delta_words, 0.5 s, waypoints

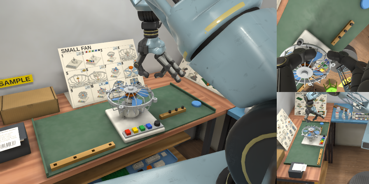R 67 379 876, 7 100 -2, 91 -7 -41, 24, tips 0 -28 162, 30 125 157, 0 19 160, -30 124 157. Camera 566, 1 46 89, 100 -1 0

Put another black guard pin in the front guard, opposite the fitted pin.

R right 76 down 62 near 42 cw 5 close 5t500506496i500500500m500499500r500500500
